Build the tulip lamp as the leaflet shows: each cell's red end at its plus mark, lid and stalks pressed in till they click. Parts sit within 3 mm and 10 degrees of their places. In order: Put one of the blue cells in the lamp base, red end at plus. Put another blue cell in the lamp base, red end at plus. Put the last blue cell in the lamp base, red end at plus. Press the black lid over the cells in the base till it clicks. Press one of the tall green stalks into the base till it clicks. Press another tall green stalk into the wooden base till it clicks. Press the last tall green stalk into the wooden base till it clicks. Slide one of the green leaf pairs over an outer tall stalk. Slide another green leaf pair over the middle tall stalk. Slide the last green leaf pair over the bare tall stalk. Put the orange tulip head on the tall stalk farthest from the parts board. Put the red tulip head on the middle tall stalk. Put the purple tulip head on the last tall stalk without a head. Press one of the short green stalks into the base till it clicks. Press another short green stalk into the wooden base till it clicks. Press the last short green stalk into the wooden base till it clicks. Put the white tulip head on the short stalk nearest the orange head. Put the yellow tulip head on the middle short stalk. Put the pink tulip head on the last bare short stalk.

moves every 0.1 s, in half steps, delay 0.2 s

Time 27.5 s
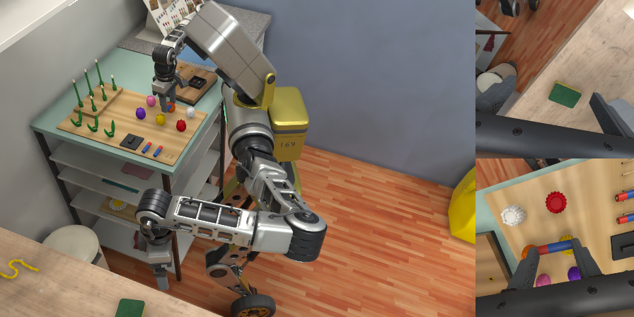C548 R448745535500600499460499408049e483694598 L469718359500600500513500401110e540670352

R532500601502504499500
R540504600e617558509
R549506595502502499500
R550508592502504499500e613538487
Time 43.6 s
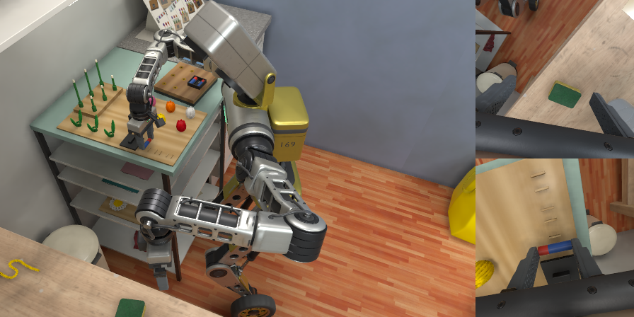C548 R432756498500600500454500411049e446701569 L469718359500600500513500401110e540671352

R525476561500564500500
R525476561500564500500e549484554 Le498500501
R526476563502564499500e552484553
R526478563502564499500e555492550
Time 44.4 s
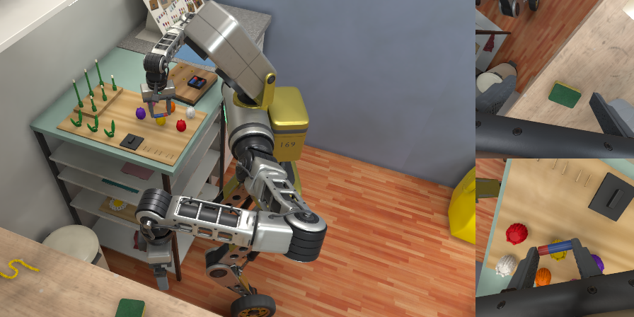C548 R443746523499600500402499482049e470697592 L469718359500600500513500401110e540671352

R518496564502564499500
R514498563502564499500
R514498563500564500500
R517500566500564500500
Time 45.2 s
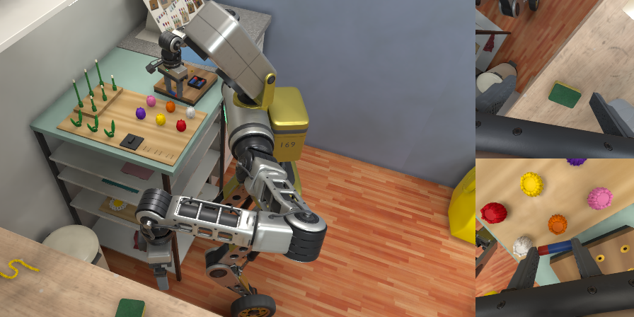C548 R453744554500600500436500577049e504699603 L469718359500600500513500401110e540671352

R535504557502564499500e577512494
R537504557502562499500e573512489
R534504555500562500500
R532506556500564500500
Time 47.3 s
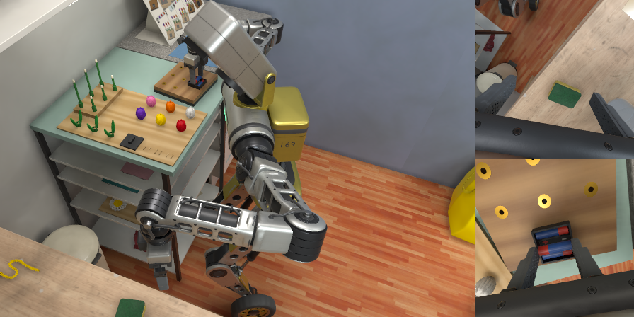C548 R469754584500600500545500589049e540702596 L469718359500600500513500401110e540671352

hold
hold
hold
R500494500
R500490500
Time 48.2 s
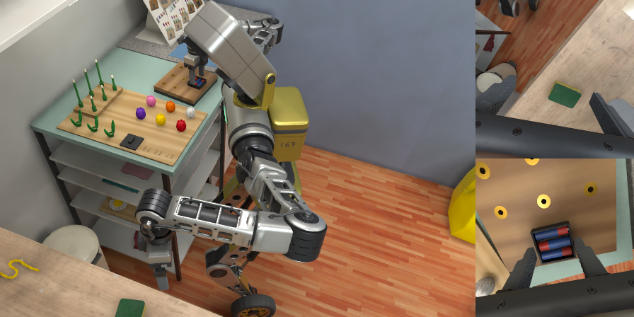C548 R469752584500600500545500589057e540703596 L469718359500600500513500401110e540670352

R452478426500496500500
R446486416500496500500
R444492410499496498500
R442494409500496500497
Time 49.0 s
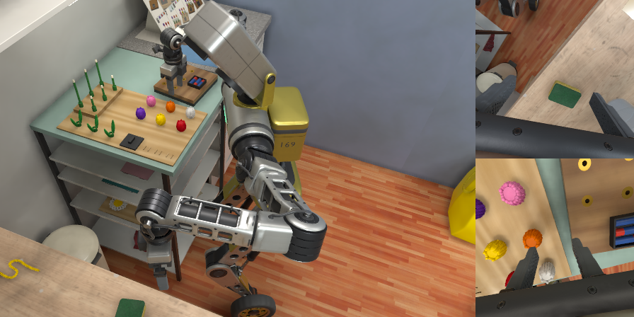C548 R448746551500600501541499591051e494699602 L469718359500600500513500401110e540670352

R443506408e390490452
R442506411500496500500
R442508411500496500500
R442512411499496503500
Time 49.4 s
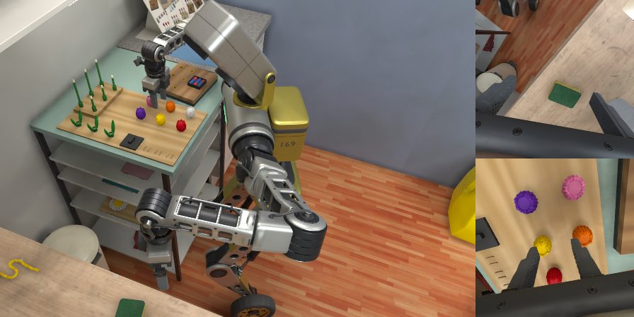C548 R435747531500600500539500592048e468697591 L469718359500600500513500401110e540671352

R442514411499496503500
R446512414
R456512431500498500500
R469510452
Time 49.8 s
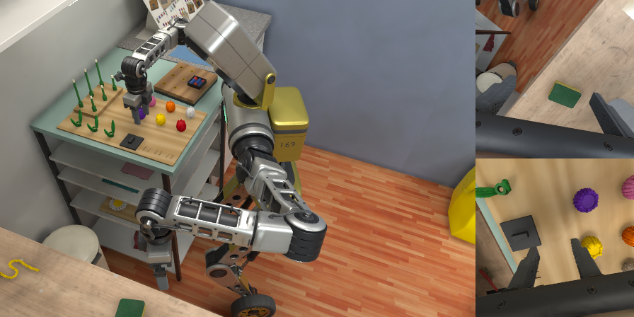C548 R421750508500600500536500593048e450698574 L469718359500600500513500401110e540671352

R483504477499498503500
R495500493
hold
hold
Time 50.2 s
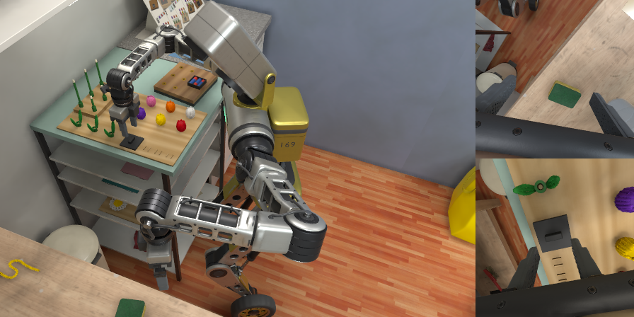C548 R416751502500600500535500594048e445699568 L469718359500600500513500401110e540671352

R498526501
R498550501e500514500
R500558500
R500550500
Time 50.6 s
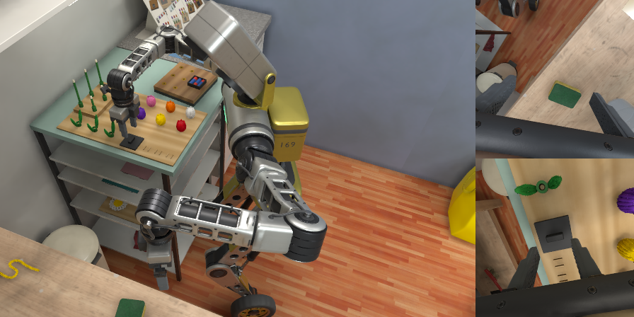C548 R416756502500600500535500594048e446700568 L469718359500600500513500401110e540670352

R501530502
hold
R500500500
R500500500500500500460
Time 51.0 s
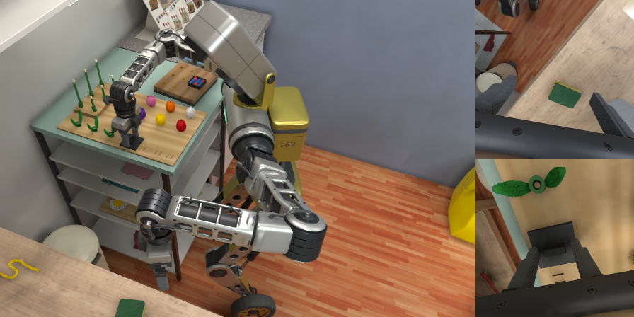C548 R416763502500600500535500594048e446703568 L469718359500600500513500401110e540670352

R500500500500500500460
R500500500500500500467
hold
hold
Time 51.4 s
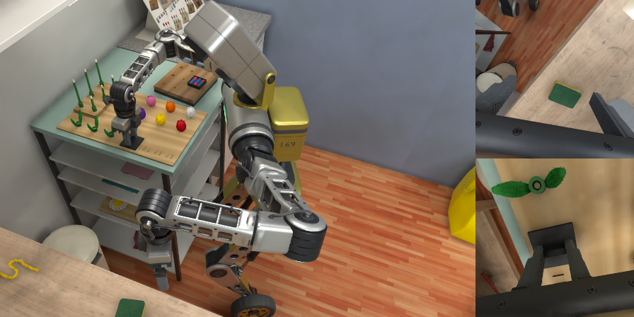C548 R416763502500600500535500594031e446703568 L469718359500600500513500401110e540670352

hold
R500494500
R500488500
R500484500
R501480502
R510468515
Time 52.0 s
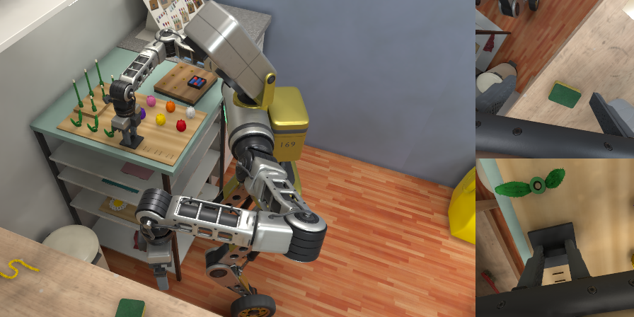C548 R416761502500600500535500594031e446702568 L469718359500600500513500401110e540670352

R521458533
R535456553499502498500
R544458571
R549462578500504500500
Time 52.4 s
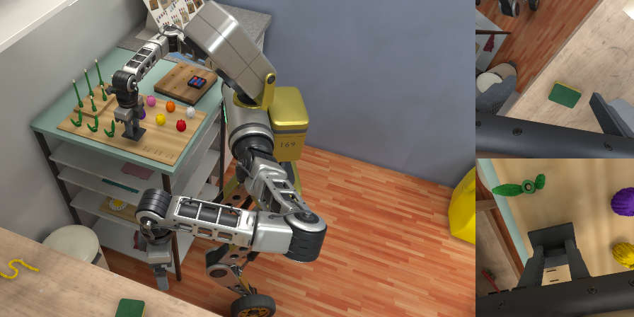C548 R422752511500600500536500593031e451699575 L469718359500600500513500401110e540670352

R552466581502504499500
R553478583
R554490584501502497500
R554494584499504498500
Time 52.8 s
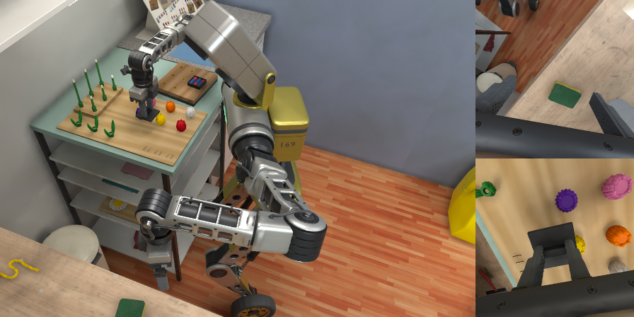C548 R434746529500600500538500593031e467697590 L469718359500600500513500401110e540670352

R554496584500504500500
R554500586502504499500
R554502586
R554504584500504500500
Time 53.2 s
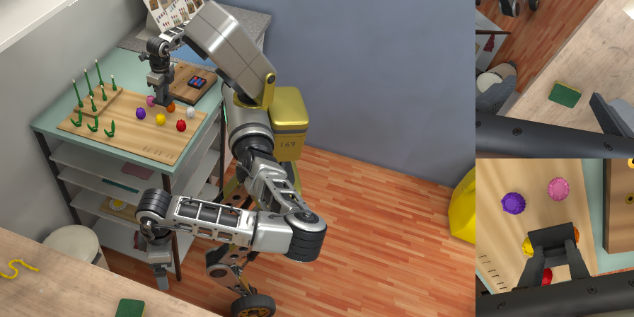C548 R444745546500600500540500592031e490699601 L469718359500600500513500401110e540670352

R554508584e619512508
R554512584502502499500e614516497 Le499504498
R552512585501504497500e609514488
R551514583
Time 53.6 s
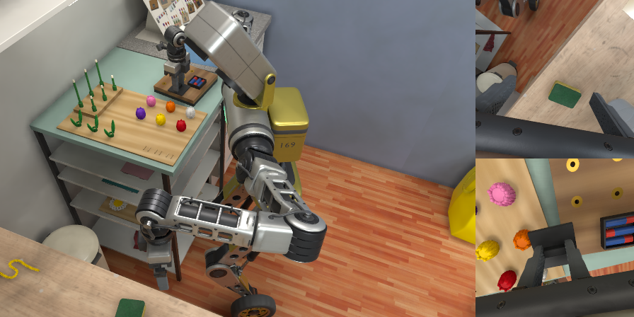C548 R457747564499600500542500591031e517701603 L469718359500600500513500401110e540671352

R550516580500504500500
R541514563
R528510545
R513506523502500499500
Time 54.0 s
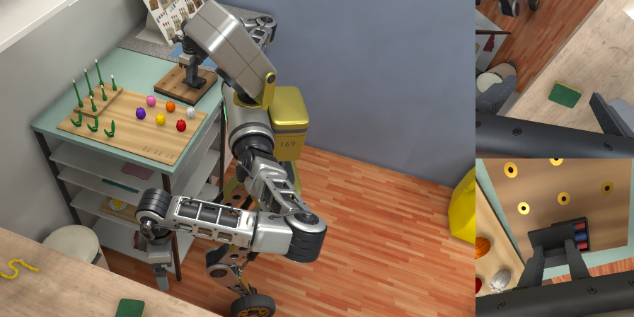C548 R468750582500600499544501590031e537702597 L469718359500600500513500401110e540671352

hold
R500500500
hold
hold
R497504499
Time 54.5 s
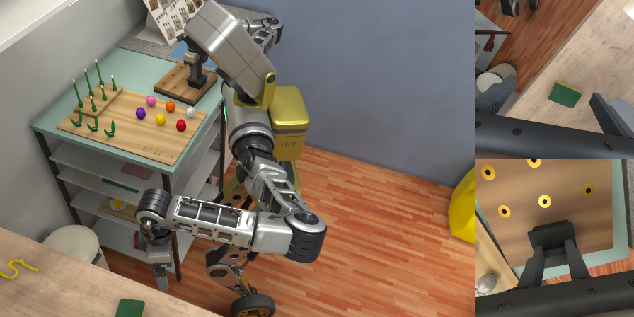C548 R469751584500600500544500590031e540702596 L469718359500600500513500401110e540671352

R497510499
R498512501
R500510500
R500510500e500506500
R500510500e500506500
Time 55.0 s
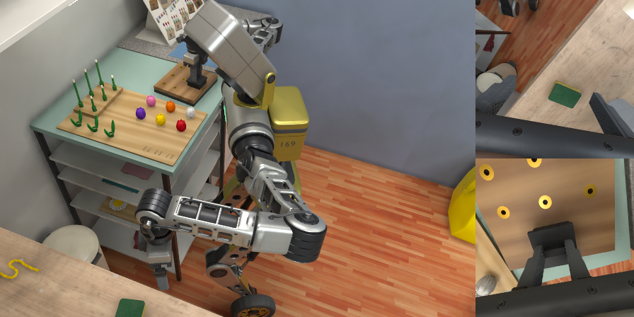C548 R469753584500600500544500590031e540702596 L469718359500600500513500401110e540671352

R500510500e502506499
R500514500e502502499
R500518500
R500520500
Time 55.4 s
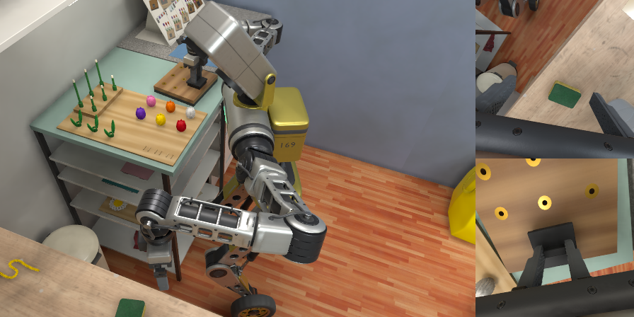C548 R469754584500600500544500590031e540703596 L469718359500600500513500401110e540671352

R500522500
R498502501
hold
hold
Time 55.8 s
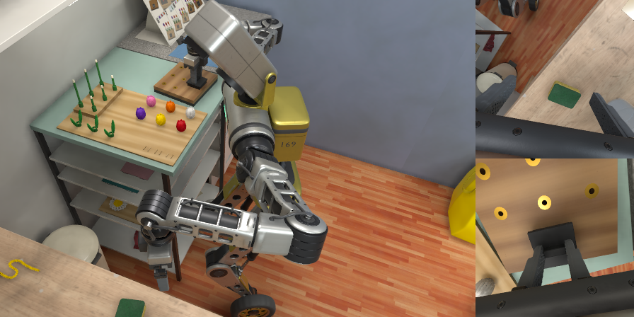C548 R469754584500600500544500590031e540703596 L469718359500600500513500401110e540671352

hold
hold
hold
R500500500
R500500500500500500511
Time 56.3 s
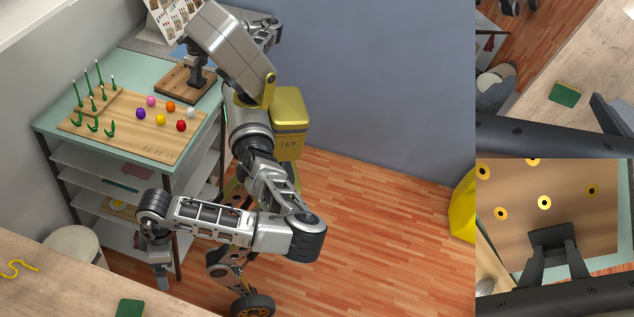C548 R469754584500600500544500590031e540703596 L469718359500600500513500401110e540671352

hold
hold
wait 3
R500494500
R500488500
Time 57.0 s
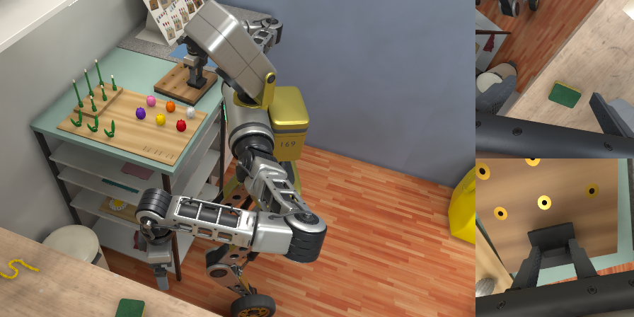C548 R469754584500600500544500590042e540703596 L469718359500600500513500401110e540671352

R500484500
R495480498
R473472495501500504500
R447464495504500509497
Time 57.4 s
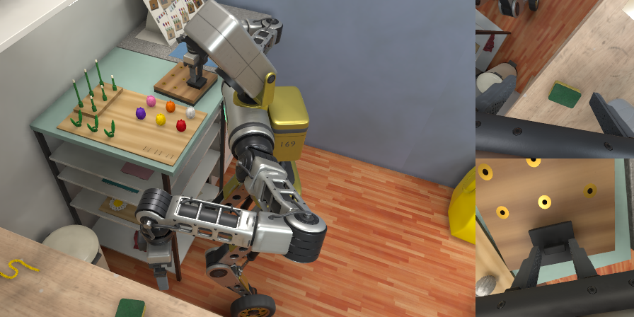C548 R468751584500600500544500590042e539702597 L469718359500600500513500401110e540671352

R422466491507500512500
R408472488508500514496e419498523
R401476488508500514500e413498518
R400476489508500516500e413492512
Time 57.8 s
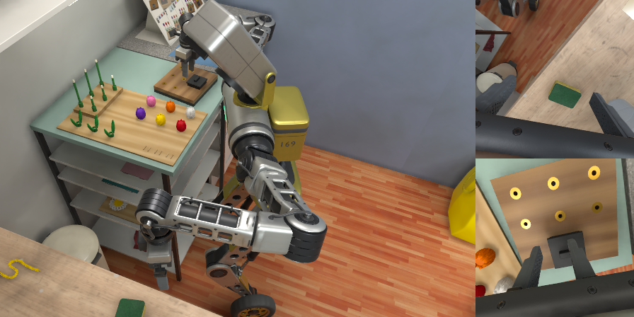C548 R455744582493600504544500590036e525701601 L469718359500600500513500401110e540671352

R401478487506498517500
R401480487506498517496
R401484488508500516500
R400486489508500516500
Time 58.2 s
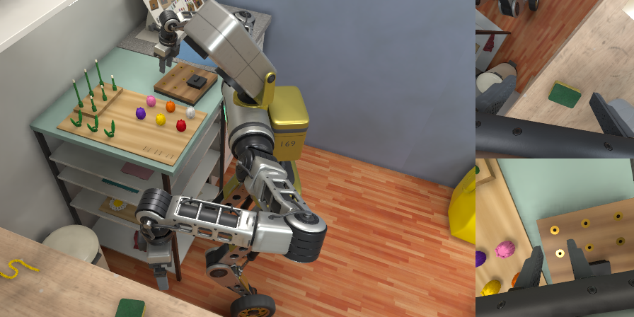C548 R430738579480597510544500590032e506699603 L469718359500600500513500401110e540671352

R399486487508500516500
R400488489508498516500
R400490489507498519500
R400494489507500519497
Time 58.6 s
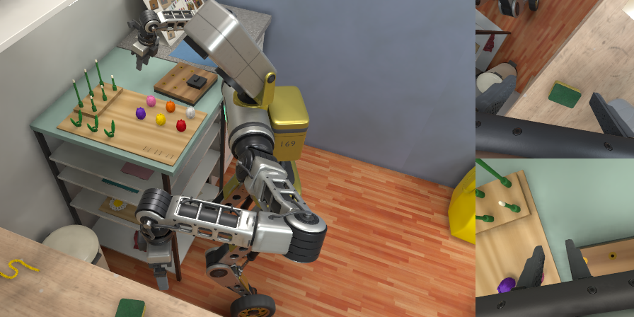C548 R410736577470594515544500590032e488697600 L469718359500600500513500401110e540671352

R400496489508500516500e433494470
R404496490508498516500e439490470
R424496491508498514500
R448498494504500511500
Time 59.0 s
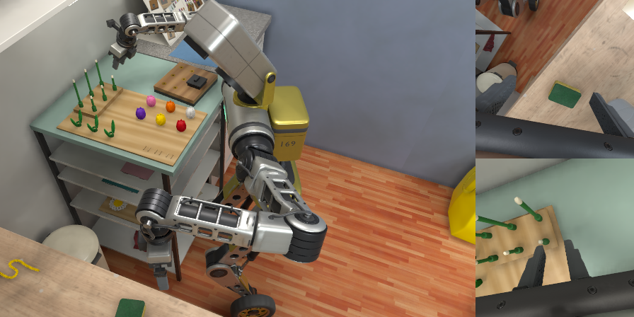C548 R385734574458588520543500590029e473696594 L469718359500600500513500401110e540671352

R474500499
hold
R500498500
hold
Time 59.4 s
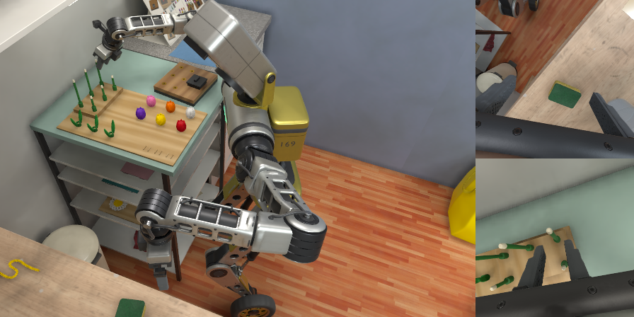C548 R378734574453586522543500590029e469696591 L469718359500600500513500401110e540671352

R498502501
R491516504
R485530506
R480538510
R478542510
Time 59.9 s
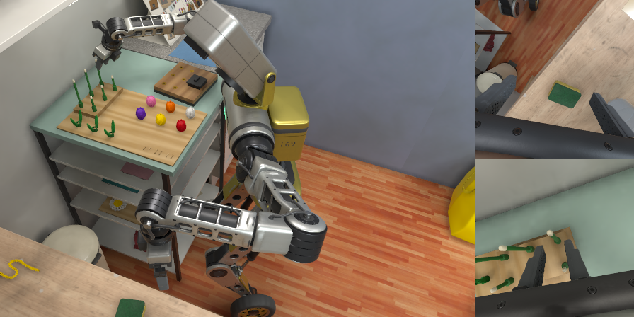C548 R377736574453586522543500590029e468697591 L469718359500600500513500401110e540671352

R480536510
R483530506
R491516505
hold
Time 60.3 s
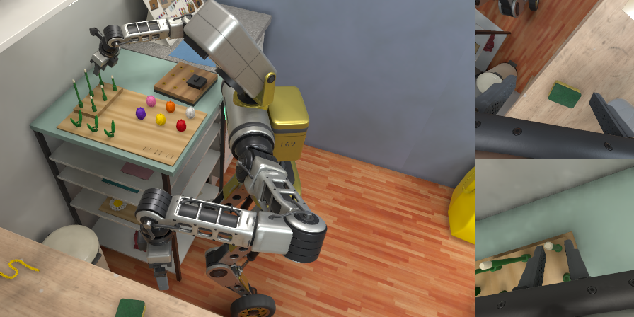C548 R372744576453586522543500590029e465699589 L469718359500600500513500401110e540671352

hold
R499500498500500500471
hold
R500500500
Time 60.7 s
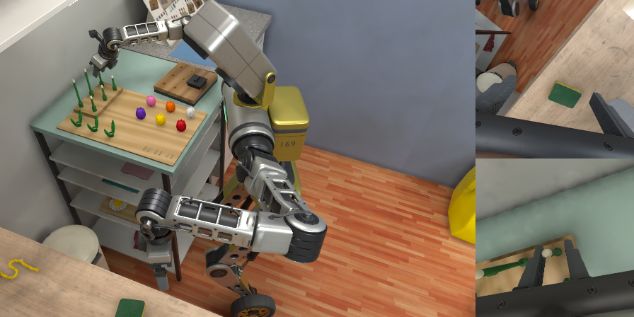C548 R372746576453586522543500590027e465699589 L469718359500600500513500401110e540671352

hold
hold
hold
R500492500
R500484500
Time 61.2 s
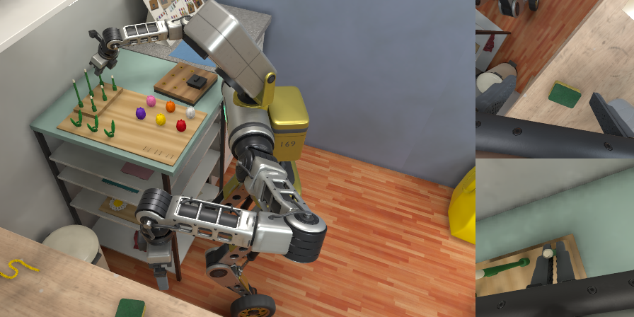C548 R372746576453586522543500590007e465699589 L469718359500600500513500401110e540671352

R500476500
R503472503
R523468510
R547466523500502500500
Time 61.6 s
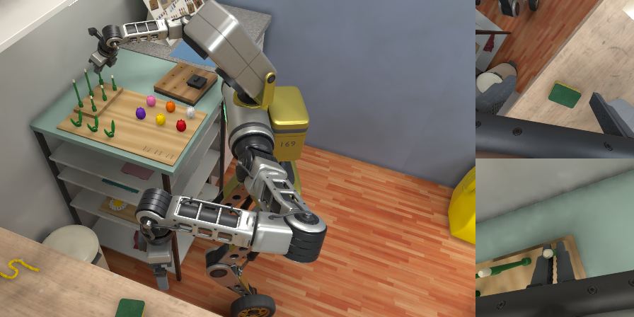C548 R372742576453586522543500590007e466698589 L469718359500600500513500401110e540671352

R571474535
R589484543500504500500
R597488546
R600490548499504498500
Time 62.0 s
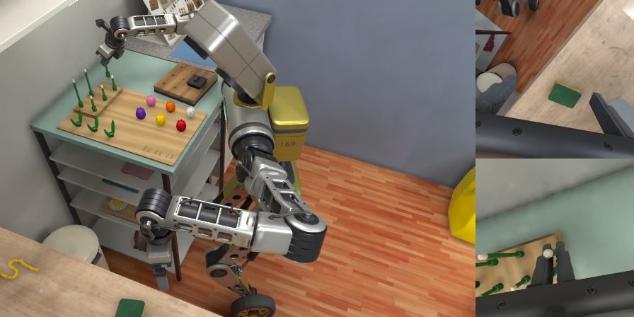C548 R387735584453585523545500590007e479698597 L469718359500600500513500401110e540671352

R600494548499504498500
R600498548499504498500
R600502548499504498500
R598504548502504499500e603514501 Le502500499
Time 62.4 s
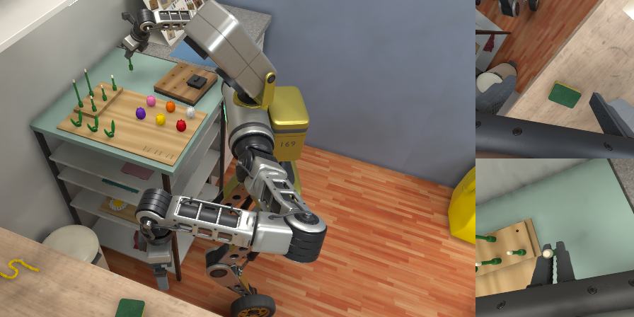C548 R406733593454585524547500588007e502699603 L469718359500600500513500401110e540671352

R597506546500504500500
R597510546499504498500
R597512546499504498500
R594512543500504500500e599516468
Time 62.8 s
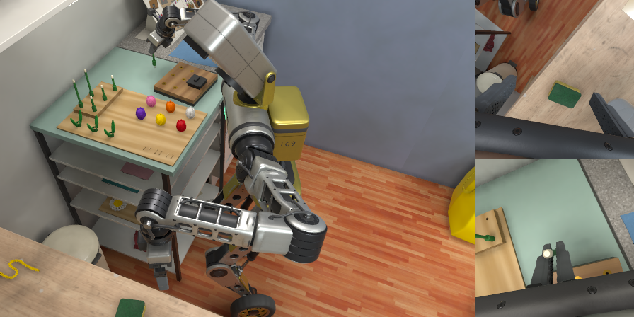C548 R428735603455585526549500587007e526701601 L469718359500600500513500401110e540671352

R576514535500504500500e574518470
R552516525
R527512513
hold
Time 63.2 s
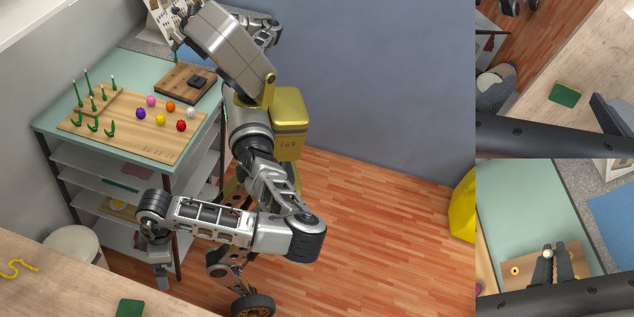C548 R446737611455585527552500586007e543704595 L469717359500600500513500401110e540670352

hold
hold
R500502500
R500506500
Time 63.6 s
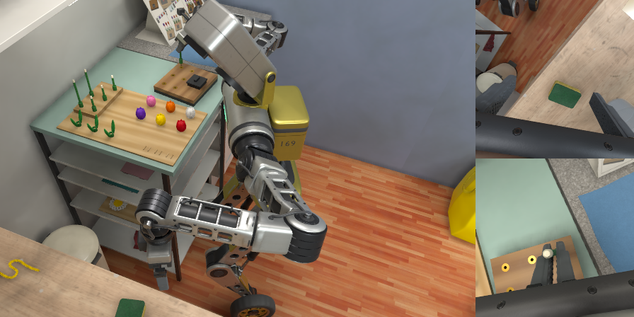C548 R449738612456586527552500586007e544704594 L469718359500600500513500401110e540670351

R500510500
R500510500
R500510500
R500512500
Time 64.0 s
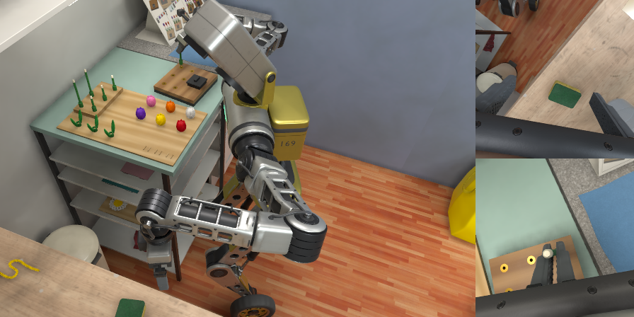C548 R449740612456586527552500585007e544704594 L469718359500600500513500401110e540670351

R500512500
R500512500
R500516500
R498518501
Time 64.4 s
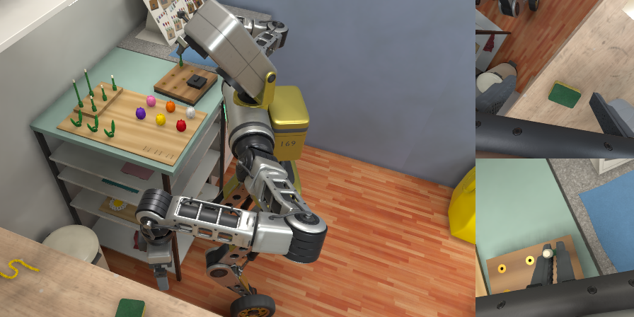C548 R449742612456585527552500585007e545704594 L469718359500600500513500401110e540670351

R498516501
R498520501
R499522503
R499524503
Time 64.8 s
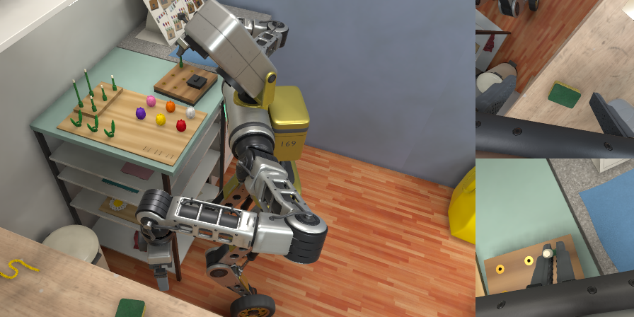C548 R449744612455585527552500585007e545704594 L469718359500600500513500401110e540670351

R500520500
hold
hold
R499510503
